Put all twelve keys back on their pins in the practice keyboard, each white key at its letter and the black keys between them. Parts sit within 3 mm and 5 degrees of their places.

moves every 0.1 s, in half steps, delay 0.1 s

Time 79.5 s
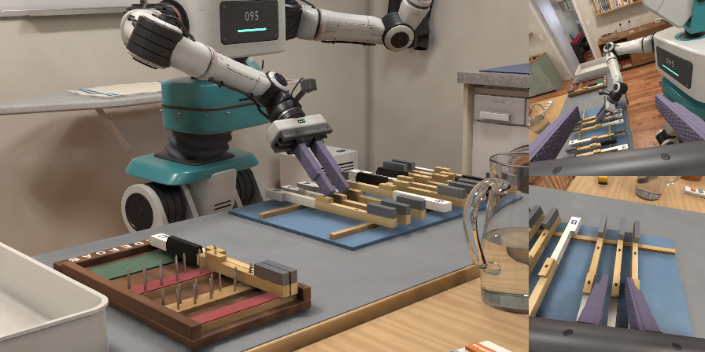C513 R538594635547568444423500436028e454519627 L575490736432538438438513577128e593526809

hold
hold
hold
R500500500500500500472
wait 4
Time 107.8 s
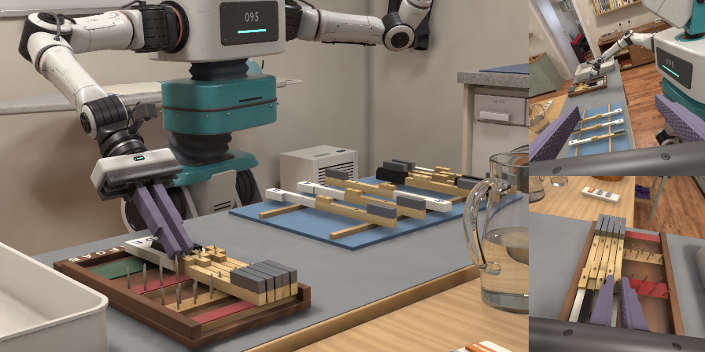C513 R472591538548567444424500435016e403517635 L575490736431538438438513577128e593526809

R501500502
R501500502
hold
hold
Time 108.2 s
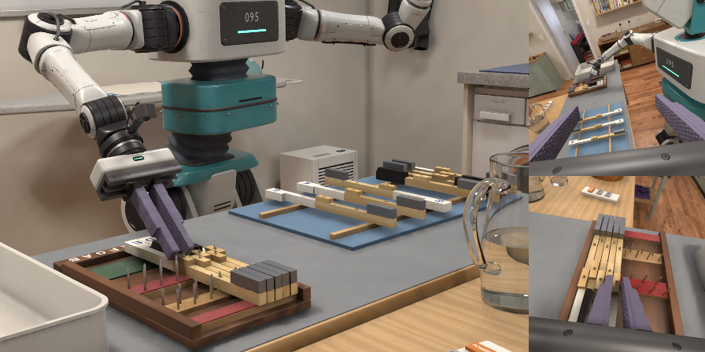C513 R472591538548567444424500435015e403517635 L575490736431538438438513577128e593526809

hold
R500488500
R503474501
R510462516
R519460536
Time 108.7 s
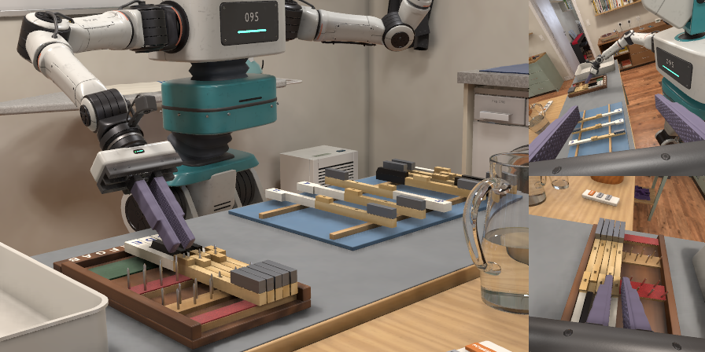C513 R473586539548567444424500435015e401517636 L575490736431538438438513577128e593526809

R534470562
R547482581
R553490590502500499500
R551496592503500501500
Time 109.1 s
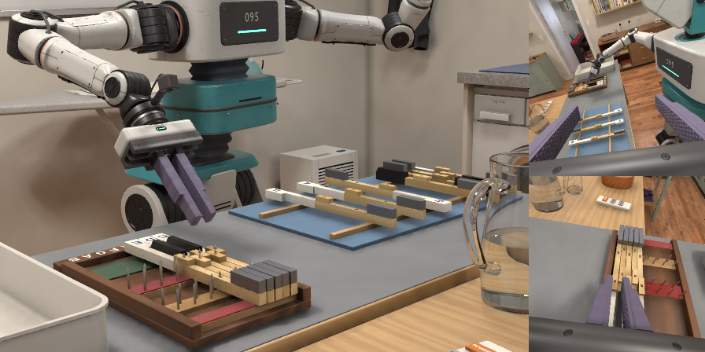C513 R484581558548568444424500435015e395517640 L575490736431538438438513577128e593526809

R552502594
R554502593503500501500
R554502593504500501500
R554502593505500502500
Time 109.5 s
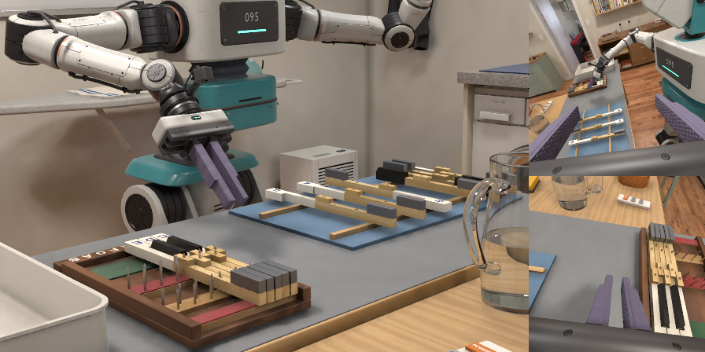C513 R494581576547569445424500435015e395517640 L575490736431538438438513577128e593526809

R554502593
R555502595503500503500e539486478 Le501500502
R555502595503500503500e550482472
R554498593503500503500e560480471 L500500500
